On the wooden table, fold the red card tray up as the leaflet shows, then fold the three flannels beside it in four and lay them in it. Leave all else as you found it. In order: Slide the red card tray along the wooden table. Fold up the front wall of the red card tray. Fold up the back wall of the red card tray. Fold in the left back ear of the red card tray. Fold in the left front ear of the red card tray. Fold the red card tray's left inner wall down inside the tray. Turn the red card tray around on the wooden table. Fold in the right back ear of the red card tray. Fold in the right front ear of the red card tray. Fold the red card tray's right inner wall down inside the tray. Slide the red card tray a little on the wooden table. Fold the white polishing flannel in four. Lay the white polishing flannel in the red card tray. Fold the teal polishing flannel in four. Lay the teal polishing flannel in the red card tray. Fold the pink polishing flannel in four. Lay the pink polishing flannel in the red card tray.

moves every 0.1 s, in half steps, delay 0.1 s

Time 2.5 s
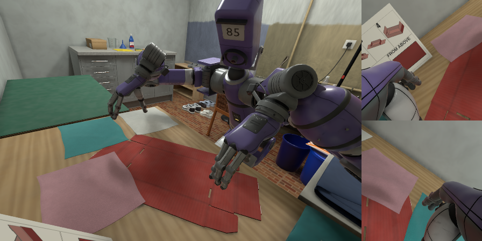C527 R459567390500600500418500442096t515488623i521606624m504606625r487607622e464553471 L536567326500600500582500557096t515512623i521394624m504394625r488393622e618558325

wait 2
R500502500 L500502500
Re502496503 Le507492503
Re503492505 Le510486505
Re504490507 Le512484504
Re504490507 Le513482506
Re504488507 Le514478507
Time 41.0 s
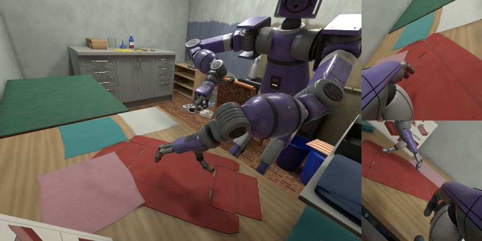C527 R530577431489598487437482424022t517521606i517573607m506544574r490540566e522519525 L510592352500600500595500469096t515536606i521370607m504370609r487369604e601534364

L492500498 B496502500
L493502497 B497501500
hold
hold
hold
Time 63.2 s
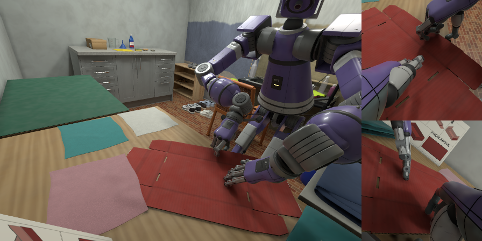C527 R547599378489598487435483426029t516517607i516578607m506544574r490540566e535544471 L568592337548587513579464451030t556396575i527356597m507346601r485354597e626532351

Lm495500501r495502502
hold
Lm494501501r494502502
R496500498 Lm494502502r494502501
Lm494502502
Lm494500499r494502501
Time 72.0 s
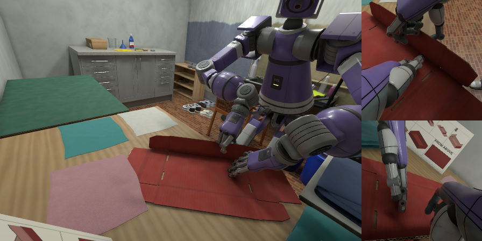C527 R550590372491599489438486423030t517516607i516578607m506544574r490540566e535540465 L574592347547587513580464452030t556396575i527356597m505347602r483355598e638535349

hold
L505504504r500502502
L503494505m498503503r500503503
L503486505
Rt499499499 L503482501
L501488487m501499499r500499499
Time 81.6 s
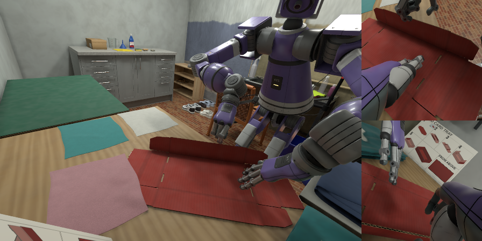C527 R543581374492598482456480412029t516517607i516578607m506544574r490540566e528533473 L573583324541591495572464441029t556396575i527356597m504348604r483361604e630527347

R488492510494472502500 L500480457487522513500m500498498
R485492510494472502500 L499478455488524515500m500498498
R485494510494472502500 L499478455488524515500m500498497
R487494509494472502500 L500480457488522515500r499496496
R492494505496482501500 L501488473491514508500
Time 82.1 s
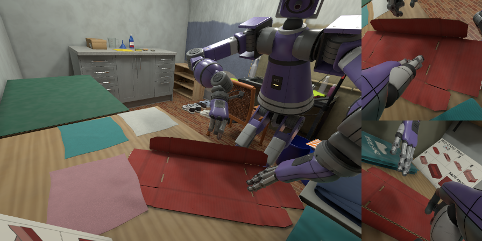C527 R539579377496596474485473405029t516517607i516578607m506544574r490540566e522527484 L572577310524594476562466429029t556396575i527356597m504347603r483359602e631522345

R497498502 Lm500499498
Lm500498497r500497496
hold
hold
Lm500497497r500497496
hold
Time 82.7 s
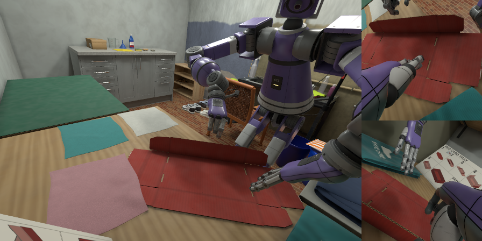C527 R539579377497596473487473405029t516517607i516578607m506544574r490540566e521526485 L572576309522594473561465428028t556396575i527356597m504349605r483357600e632522345

R503500501 Lm500497496
Lm500498497
Lm500499499
Lm500501500
hold
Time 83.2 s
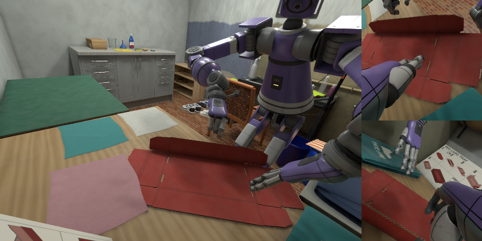C527 R539579377497596473487473405029t516517607i516578607m506544574r490540566e521526485 L572576309522594474561465428030t556396575i527356597m504345601r483356600e632522345

R500500500 L500498500
R500498500e496500501 Le504500495
Re493506500 Le506508491
Re488514500 L500498500e506518491
Re487516499 Le507522488
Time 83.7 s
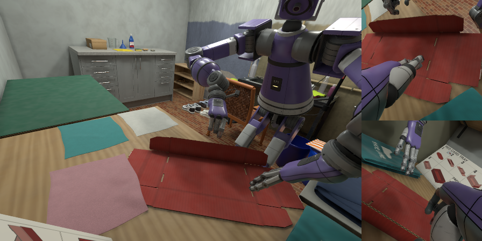C527 R539579377497596473487473405029t516517607i516578607m506544574r490540566e521527485 L572576309522594474561465428029t556396575i527356597m504347602r483356600e632522344

Re487518499 Le505526490
Re487520499 Le505526490
Re487520499 L502500499e503526491
Re489520498 Le502526492
R499500498e492516498 L500500500e500522493
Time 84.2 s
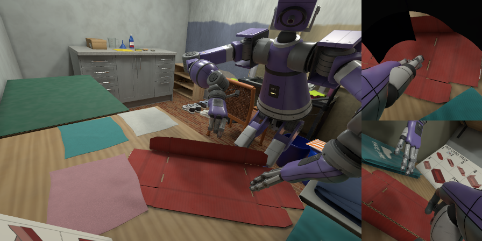C527 R539578377497596473487472405029t516517607i516578607m506544574r490540566e517532484 L572576309522594474560465428029t556396575i527356597m504347602r483356600e634529341

R500502500e492514498 Le499518496
Re494510499 L500502500e499512496
Le499508498
hold
hold
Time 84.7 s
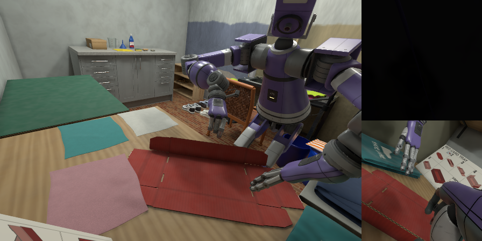C527 R539578377496596473487472405029t516517607i516578607m506544574r490540566e515536484 L572576309522594474561466428029t556396575i527356597m504347602r483356600e634534340

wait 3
Rt500499501i500501502
Rt501496507i500506509m500500510r500499504
Rt503488514i501516516m499512532r499499521
Rt499479516i502520515m498541548r498523548
Rt497477509i504520507m498554539r497558551
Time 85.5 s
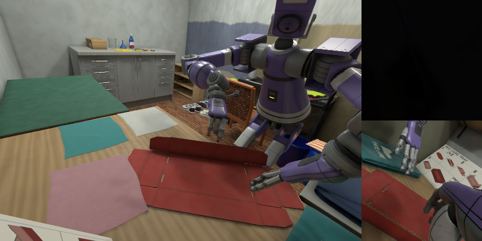C527 R539579377497596473487473405045t518509617i516590621m505547595r490538579e516535484 L572576309522594474561466428029t556396575i527356597m504347602r483356600e634534340

Rt498483503i503511501m499549520r498561533
Rt499492499i503505499m500528503
Rm500513500r500520498
Rt499499500r500510499
R500502500t499507501i501492501m500496500r500497499
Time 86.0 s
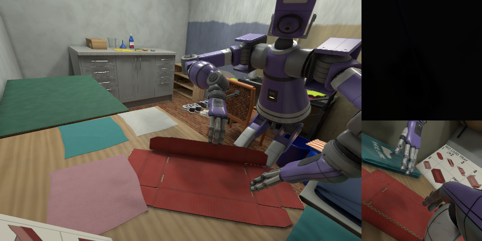C527 R539579377497596473487473405096t515489623i520605624m504605625r487603622e516536484 L572577309522594474561466428029t556396575i527356597m504347602r483356600e634534340

R499508498t500513501i500486501m500489499r500488500
R499516496i500485501m500489500r500489500
R499518496t500510500i500487500m500488500r500489500
R499516496t500505500i500487500m500487500r500488500
R499516496t500502499i500487500m500488500r500488500
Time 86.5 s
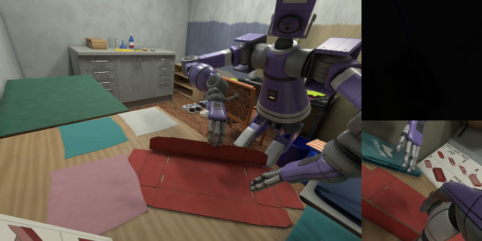C527 R539582377497596473487473405072t515503627i521587625m504592625r487591622e516537483 L572577309522594474561466428029t556396575i527356597m504347602r483356600e634534340

R499516496t500502498i500488500m500488500r500488500
R499516496t500507499i500488500m500488500r500488500
R499516496t500511500i500495500m500488500r500488500
R498516494t500512500i500495500m500495500r500495500
R499516496t500512500m500495500r500496500
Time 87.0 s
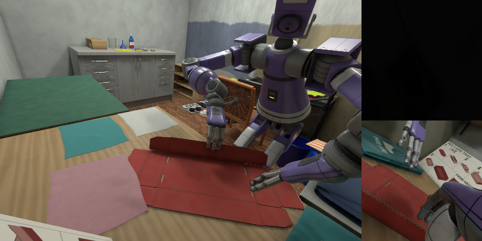C527 R539586375497596473487473405045t515512624i521571625m504572625r487572622e517540482 L572577309522594474561465428029t556396575i527356597m504347602r483356600e634534340

R499516496t500511500
R499516496t500505499i500496499m500496499
R499516496t500499500i501500500m500499500
R499514496t500502500
R501508497t501513498i500495499m500497500
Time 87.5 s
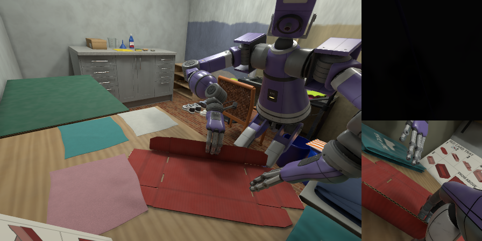C527 R539591374497596473487473405032t515521624i521567625m504569625r487569622e518543481 L572577309522594474561465428029t556396575i527356597m504347602r483356600e634534340

R500502500t500501500i500501500m500500501
Rt500500501m500501500
Rt499496501m500502500
Rt500502501i500497501m500495500r500496500
Rt500506500m500495500r500495500
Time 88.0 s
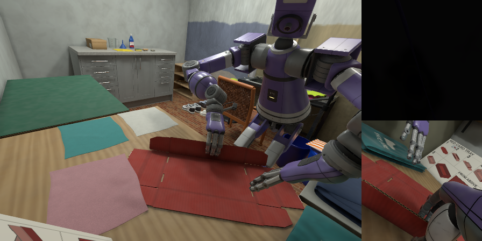C527 R539591374497596473487473405029t515525625i521569625m504569625r487569622e518543481 L572577309522594474561466428029t556396575i527356597m504347602r483356600e634534340

Rm500495500r500495500
Rt500506500i500494500m500494500r500494500
Rt500505500i500493500r500495500
Rt500505500i500493500m500495500r500494500
Rt500505500i500493500m500494500r500494500
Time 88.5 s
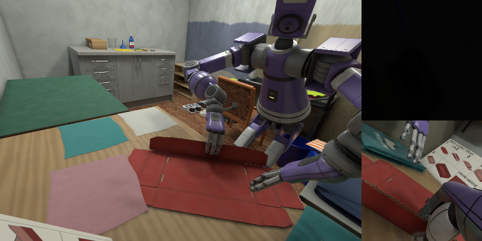C527 R539591374497596473487473405012t515533625i521560626m504560626r487561622e518543481 L572577309522594474561466428029t556396575i527356597m504347602r483356600e634534340

Rt500505500i500493500m500494500r500494500
Rt500505500i500493500m500494500r500494500
Rt500505500m500495500r500495500
Rt500503499i499496498m500499499r500495500
Rt501514495i499492497m500497498r500494500
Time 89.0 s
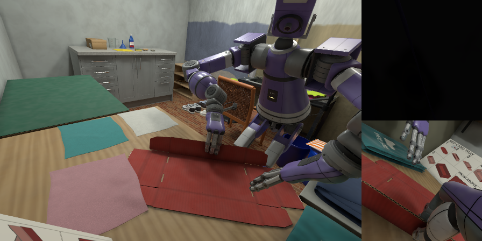C527 R539591374497596473487472405000t515537626i521552626m504553626r487553622e518543481 L572577309522594474561466428029t556396575i527356597m504347602r483356600e634534340

Rt503525488i499487494m500495496r501496498
Rt504531485i499486493m501493496r501495498
Rr501495497
Ri498487494m501495498r501496498
R502498503t505529487i502487494
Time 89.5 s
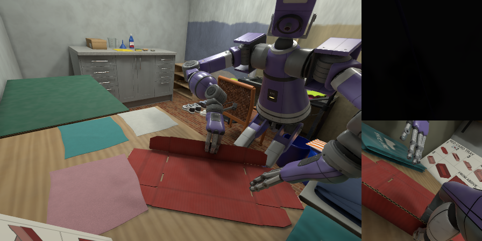C527 R539591374497596473487473405000t514537625i518549625m505550624r487550622e518543481 L572577309522594474561466428029t556396575i527356597m504347602r483356600e634534340

R505498511
R509498518500498500500
R514498522500494500500e495494518
R515500526500494500500i502486494r500498499e494492520
R516500525500494500500
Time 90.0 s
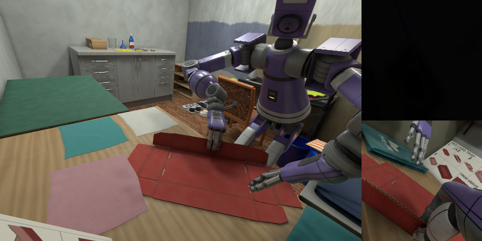C527 R541591378497596472490472404000t514537625i518549625m505550624r488549621e518543484 L572577309522594474561466428029t556396575i527356597m504347602r483356600e634534340

R516500525500494500500
R515500526500494500500
R515500526500494500500
R515500523500494500500
R515500523500494500500
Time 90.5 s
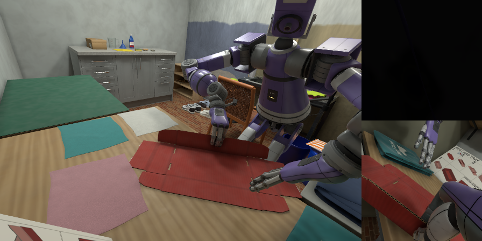C527 R546591385499596472495472404000t514537625i517549625m505550624r488548621e517543490 L572577309522594474561466428029t556396575i527356597m504347602r483356600e634534340

R515500526502494499500
R515500526502494499500
R514500522500494500500t505530486i502485493m500497498r500499500
R508502512
Rt505531485i501485493
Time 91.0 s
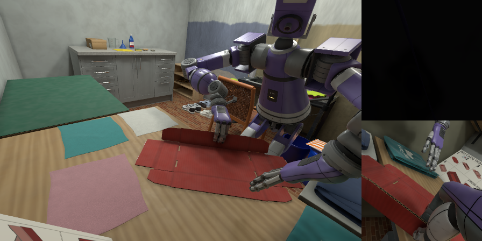C527 R549591391500596472500472404000t515538624i520551626m505550624r488549621e517543496 L572577309522594474561466428029t556396575i527356597m504347602r483356600e634534340

R500500500t504530486i498486494
hold
R500500500
R501504502498500501500t503527487i500482492m500494497r501497499
R501506502496500501500i501480491
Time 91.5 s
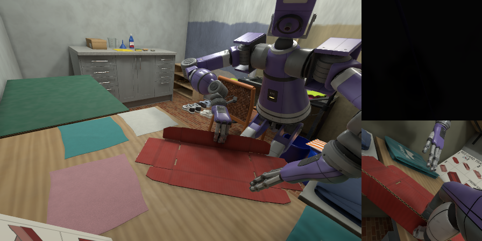C527 R549591392500596472500472404000t516540624i518553626m505552624r487549622e517543496 L572577309522594474561466428029t556396575i527356597m504347602r483356600e634534340

R501504504488500500500
R500504507484500501500
R499504510481500503500i500482492m500495498r500498499
R501506509478500503500
R501506509479500501500
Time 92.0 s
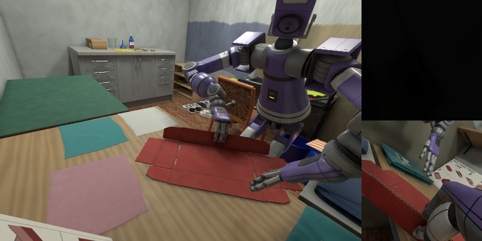C527 R550592393498591459501459409000t516540624i520553626m504551624r488549622e520548503 L572577309522594474561466428029t556396575i527356597m504347602r483356600e634534340

R501506509481500500500
R500506507482500502500
R500506507485500503500
R501506504491500501500e512514514
hold
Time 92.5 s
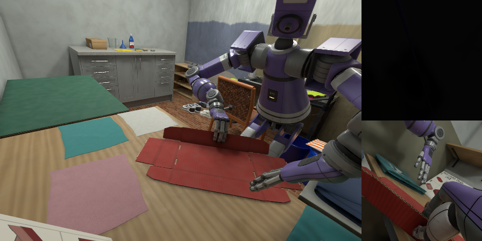C527 R550592394497583445502445417000t516540624i521553626m504551624r487549622e526557511 L572577309522594474561466428029t556396575i527356597m504347602r483356600e634534340

Rt501527487i499483492
hold
Ri500482492
R498506501i502479490
R499508503
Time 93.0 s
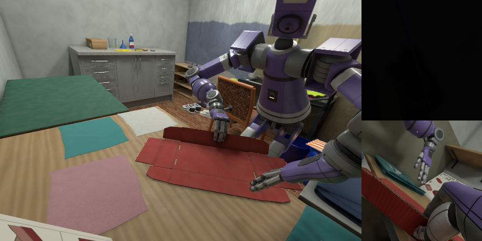C527 R550592394497583444502444417000t515540624i517553626m504551624r487549622e526558512 L572577309522594474561466428029t556396575i527356597m504347602r483356600e634534340

R500510507i501480491
R503512508i498483493
hold
hold
Rt501526488i499481492
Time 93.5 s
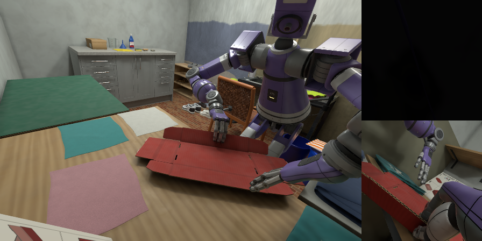C527 R550593396497583444502444417000t516540624i520553626m504551624r487549622e527558513 L572577309522594474561466428029t556396575i527356597m504347602r483356600e634534340

hold
L494504499500502500500
Rt500527487i497485494 L483520496502506499500
Ri496487494 L473534491503508498500
L467538490502508496500
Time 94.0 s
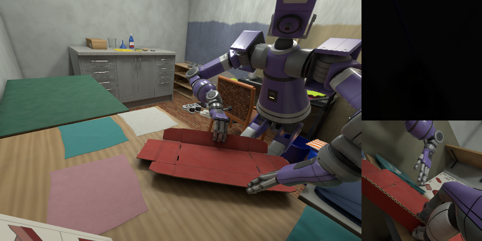C527 R550593396497583444502444417000t516539624i523552626m504551624r487549622e527558513 L569581308522594474558466426029t556396575i527356597m504347602r483356600e628535342

L470536494502508496500
Ri498483493r501496498 L483536499
L491536501
L497536502
L494530506
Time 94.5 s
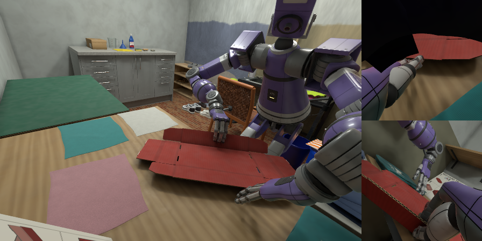C527 R550593396497583444502444417000t516540624i521553626m504552624r487549622e527558513 L565590308523594475554466423029t556396575i527356597m504347602r483356600e620536344

L490516511
L487506516
L486502519
L486500519
L488500518
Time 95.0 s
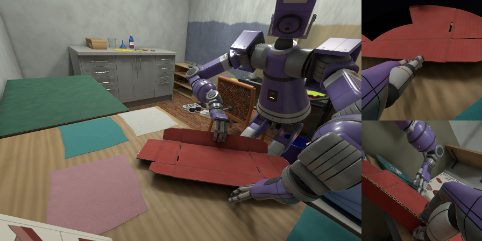C527 R550593396497583444502444417000t516540624i521553626m504552624r487549622e527558513 L562593312523594474554466423029t556396575i526357597m504347602r483356600e620539345

L488502518
L492502513i504497497
Li504497496
Ri499482492m500496498r500498499 Li505495494
Li506494493
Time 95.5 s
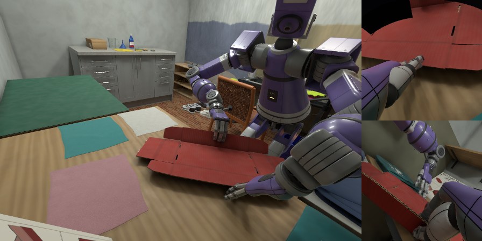C527 R550593396497583444502444417000t516540624i520553626m504551624r488549621e527558514 L560593314523594475555466424027t556396575i522361602m504347602r483356600e620539345

L500498500i506494494
L512490485i507494493
L515482479500500500500i508495494
L505476497497486499500i504497496
L492474524496474498500i499501501
